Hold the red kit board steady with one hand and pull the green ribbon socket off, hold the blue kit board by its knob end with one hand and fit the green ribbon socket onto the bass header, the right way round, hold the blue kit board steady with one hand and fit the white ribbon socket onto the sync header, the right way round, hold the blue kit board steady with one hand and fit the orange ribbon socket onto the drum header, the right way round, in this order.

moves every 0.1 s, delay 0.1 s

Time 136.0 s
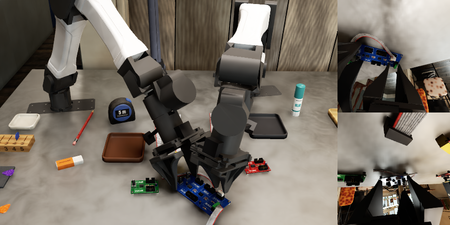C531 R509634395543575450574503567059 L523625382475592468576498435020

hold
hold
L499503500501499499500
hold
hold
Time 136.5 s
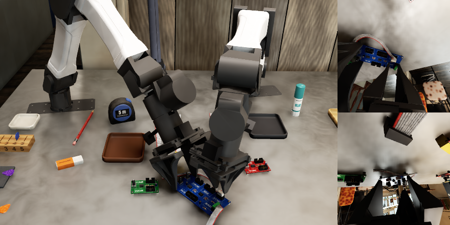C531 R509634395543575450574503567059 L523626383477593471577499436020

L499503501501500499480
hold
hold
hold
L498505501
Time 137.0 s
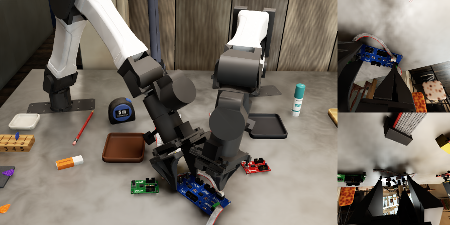C531 R509634395543575450574503567059 L523625383477593471577499436000

L497506502502499500500
L496507503503499501500
L496507503
L496506502
L497506502
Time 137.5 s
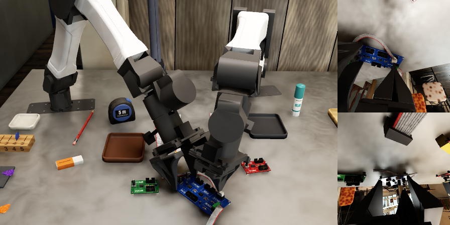C531 R509634395543575450574503567059 L522626383476593472577501437000

L497506502502500501500
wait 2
L498506500
L500507499501500499500
L499508500
L501508500
L500510501502500500500
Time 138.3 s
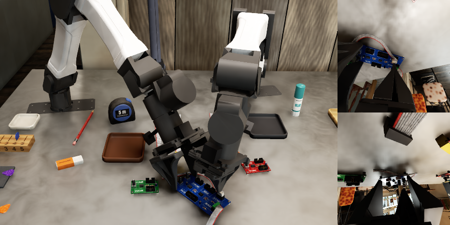C531 R509634395543575450574503567059 L522627383477593472577501437000

L500511503
L500514505504500499500
L501519508506500498500
L505529513509500497500
L507539519513500495500
L509552529518500493500
L515566538523500491500
L518577547528500490500
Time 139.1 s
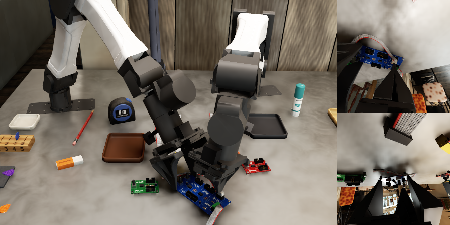C531 R509634395543575450574503567059 L522628383477593473577501437000

L519588557533500488500
L522595565536500486500
L527599571539500485500
L528600572
L526597571539500485500
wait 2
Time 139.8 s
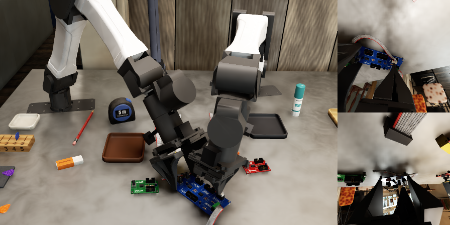C531 R509634395543575450574503567059 L522631384477594475577502437000

L522581561532500487500
L518566550526500489500
L515552539520500492500
L511538529515500494500
L506525520510501495500
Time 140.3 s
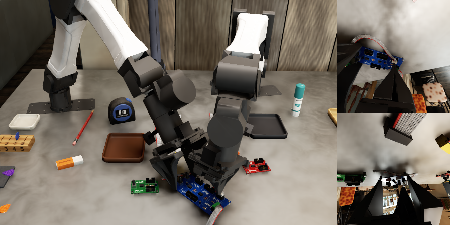C531 R509634395543575450574503567059 L522629383477594473578501437000

L503513512505501497500
L503510509504501498500
L503508508503501498500
L502506507502501498500
L501504505502501499500
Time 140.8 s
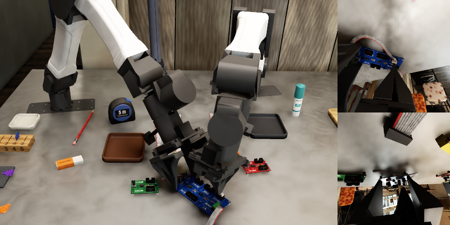C531 R509634395543575450574503567059 L522628383477593472577500437000

L501499502500500499500
L499494499498501500521
L499493499
L499494499
hold
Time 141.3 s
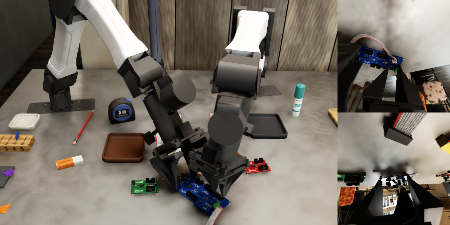C531 R509634395543575450574503567059 L522628382476593471577500436021

L499495500
L499501503500504499500
L499505506502507498500
L499499505500509498500
L499492503498510498500
L498492500497508499500
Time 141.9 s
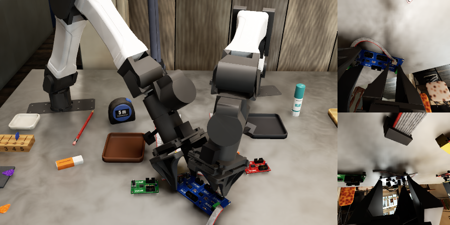C531 R509634395543575450574503567059 L522628383476593472573498431021

L497494500497505500500
L497495499
hold
hold
L498499499499501501500
L500505499500500500488
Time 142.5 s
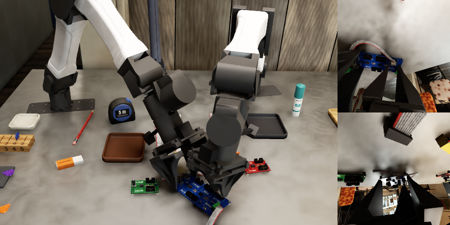C531 R509634395543575450574503567059 L523629383476593473570497428021

L499505500
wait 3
L500504499501500499497
L500503499500500500500
L500494497498500500500
L498485496495500501500
L499482495494500502500
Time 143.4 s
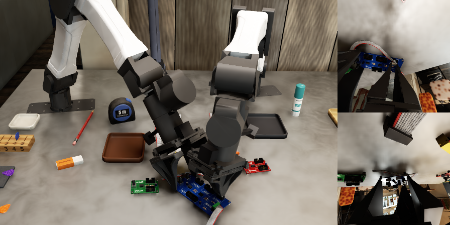C531 R509634395543575450574503567059 L523629383476593473570497428011

L498480494
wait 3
L499490498497500501500
R496511503502501502510 L499499501500500500511
L499501502
hold
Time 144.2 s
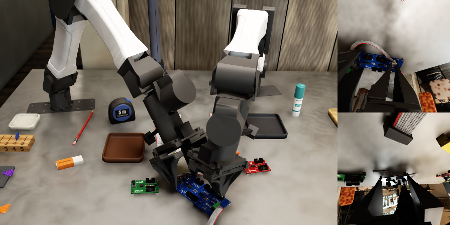C531 R509634395543575449575503567069 L523629383476593472570496428018

hold
L500498502
L502489500
R497509502 L504481500499499500500
R499495500500500500500 L506479503501494502500
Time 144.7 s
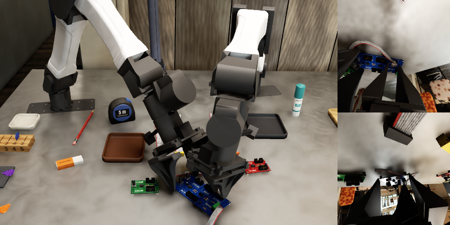C531 R509634395543575449575503567069 L523629384476593473570497429022

R502481499499500499500 L509483504502488504500
R502473498501500497500 L512485504503482506500
R502469495503501495481 L513485502502479507500
R507473491509500492500 L514486503502477508500
R509480485514501490470 L514488505503477508500
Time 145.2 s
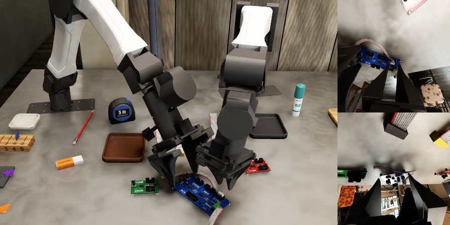C531 R508631396543577452575500567056 L527625385477593473581503442022

R511485481518501489500 L514490506503477507500
R510494482520501489479 L513491506503477507500
R508501485522501490500 L513491505503477508500
R507504486523501490495 L514490505503477508500
R508505485522502490500 L514490505503477508500
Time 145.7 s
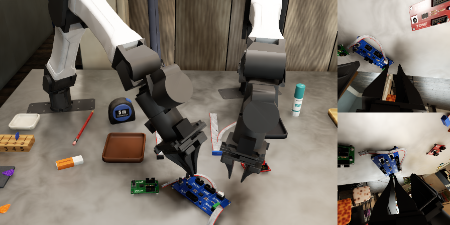C531 R513623389555578470572473564005 L532623388478593471595514472022

R509505484521502489500 L514490505502477508500
R509507484521502489500 L513490505502478508500
R509510484521502489500 L512491506503478508500
R508513485520503489500 L512491506503478508500
R507515487519503490500 L512491507503478509500
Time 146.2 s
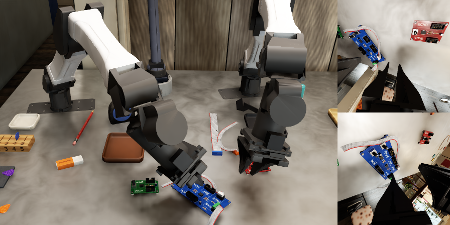C531 R517625382567574492567445550000 L538621390478592469597525506022

R505514490516502492500 L512491507503478509500
R503511493512502494500 L511491507503478509500
R501508496508501496500 L510492507503478509500
L510492508503479509500
L507493506501485506500
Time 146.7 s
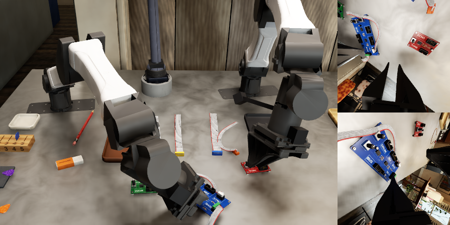C531 R519629378575566504561429536000 L543619394478592468586534538022

hold
L501495500499497502500
hold
hold
L504495502500491504500
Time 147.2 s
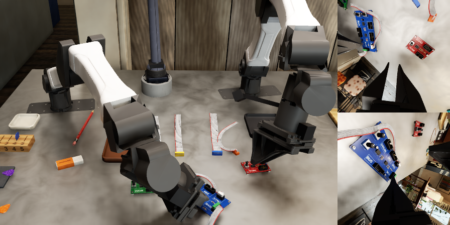C531 R520629378575566505560428536000 L545618395477592467579537549022

L507494506502484507500
L509494510504479509500
L508494510504479509500
L507494511504479510500
L506495511504479510500
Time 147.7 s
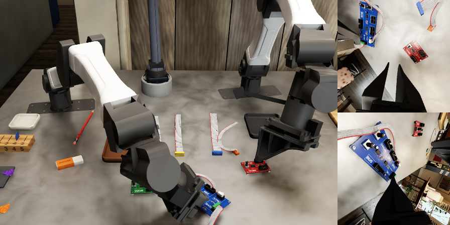C531 R520629378575566505560428536000 L548618398477591467562540568022

L506496512504478510500
L505497512505478510500
L504498513505479511500
L503499513505479511500
L502501515506479511500
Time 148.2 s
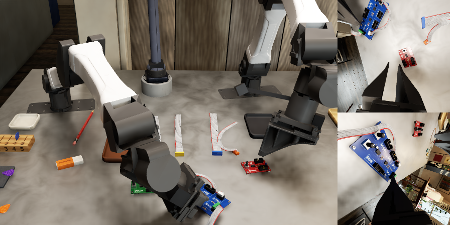C531 R520629378575566505560428536000 L550618404474591467532540586022

L501502515507480511503
L499503516507480512500
L497504517507480512500
L494506519508481512500
L492507520509482512500
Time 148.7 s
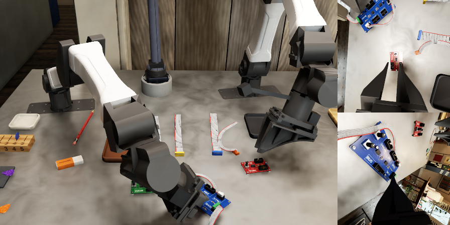C531 R520629378575566505560428536000 L549620411469590470499532595025

L489508520510482512500
L486509521510483512500
L486511522510484511500
L485511522510485510500
L486509518508488509500
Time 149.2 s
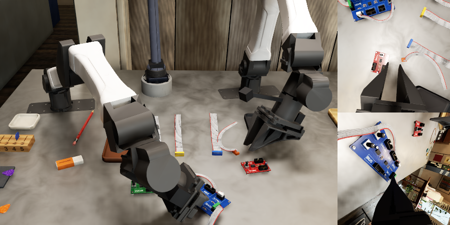C531 R520629378575566505560428536000 L545625420461589475471514595025

L489505513506491507500
L493502507503495505500
hold
hold
hold
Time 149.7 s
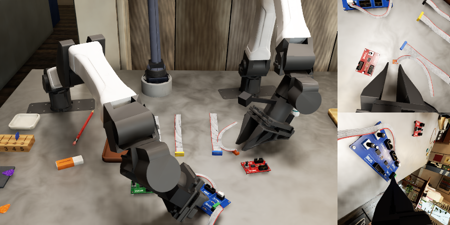C531 R520629378575566505560428536000 L542628424457588478460504592025

R500511501 L498502503498498500500
R501518502504500499500 L498506506497497500500
R500523502 L497508506497496500500
R500523503 L497508504
R499520502504500500500 L498509503500498500500
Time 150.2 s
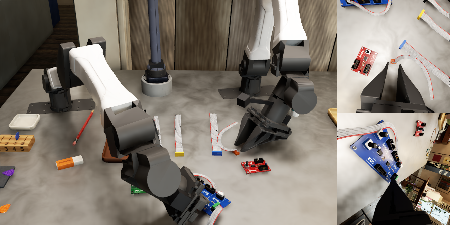C531 R520632378576565505559427535000 L541630426458587475457505590025

R498517501 L499511503501499500500
R497516502503501502500 L499510503
R494518503502501505500
R489530504502502509500
R484542506504502512500
R479553508505503516500
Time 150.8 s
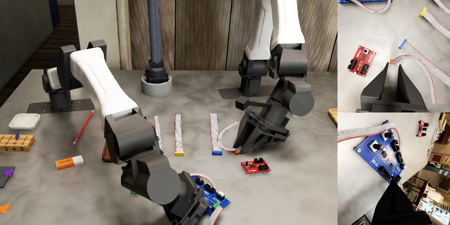C531 R520634378576564506559427535000 L541632426458587474457506590026

R476562512506503519500
R474564511506503519500
hold
hold
L500506501
L500507499
L499507498501499499500
L499507498
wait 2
L498501499499500500500
L498496499498501500500
L497495498497501500500
L497495497
L498495496496501500500
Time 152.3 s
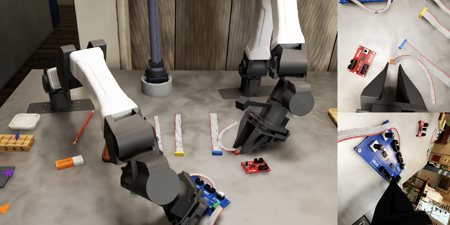C531 R520634379576564506559427535000 L541632426458587474457506590025

L499495496
hold
hold
L499501499499500500500
L498505500500500500500
L498506501
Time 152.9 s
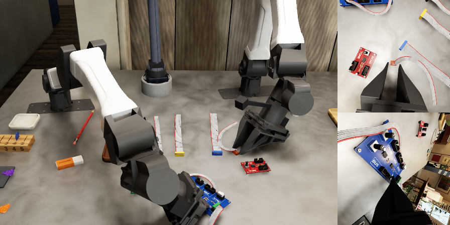C531 R520634379576564506559427535000 L540632425458586473457508590025

hold
hold
L499505502502500500500
L499505502502500500497
L499505502502500500496
L499504502502500500497
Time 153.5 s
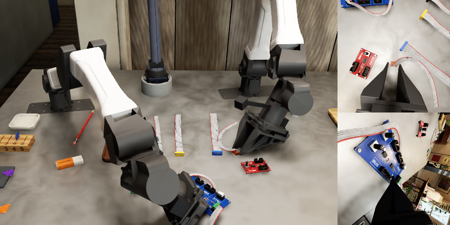C531 R520634379576564506559427535000 L540632425458586472457508590022

hold
L500504502502500500497
hold
L499504501501500500497
hold
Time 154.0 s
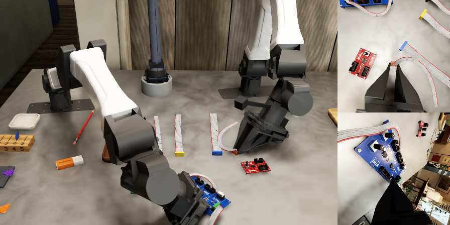C531 R520634379576564506559427535000 L540632425457586472457508590016

hold
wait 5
L500505502502500500505
hold
hold
hold
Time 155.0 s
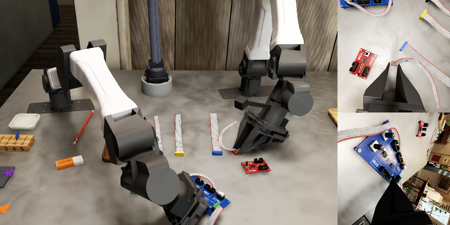C531 R520634379576564506559427535000 L541632425457586472457508590020

L500504502
L502504501502499500500
L502504501
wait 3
L502504501
L503504501502499500497
L502504501502499499496
L502504501502499499497
hold
L502504501501499499497
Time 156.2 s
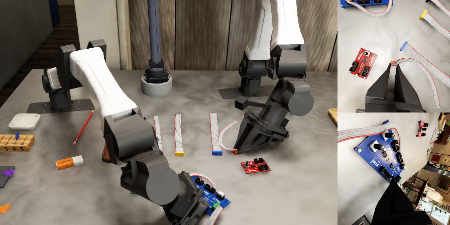C531 R520634379576564506559427535000 L541632425457586472457508590015

hold
L503504501502499499496
L503504501502499499508
L502504501
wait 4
L503491499499500498490
L503480496496502497500
L499479493494508494500
L494485488492513492500
L493488485489516490500
L492490483489517489500
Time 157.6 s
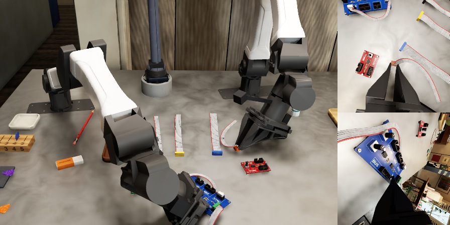C531 R520634379576564506559427535000 L540628424460587471463513592014

L493493485489518489500
L493495485490518488500
L494495486490518488500
L493494485490517489500
L494494485490518489500
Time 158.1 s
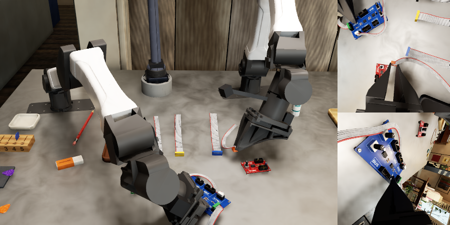C531 R520634379576564506558427535000 L537624417466587466491533594014

L494494485490518489500
L494494485489518488500
L494494484488518489500
L494495485488518489500
L495496484489518489500
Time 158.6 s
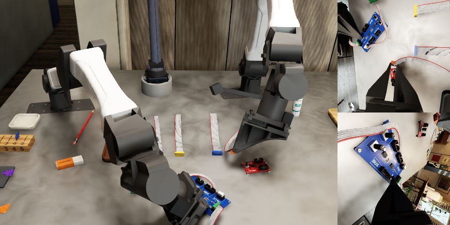C531 R520634379576564506558427535000 L535621411470587460521547586014

L495497485489518489500
L495497486489519489500
L494498487489519489500
L494499487489519489500
L494499487488518489500
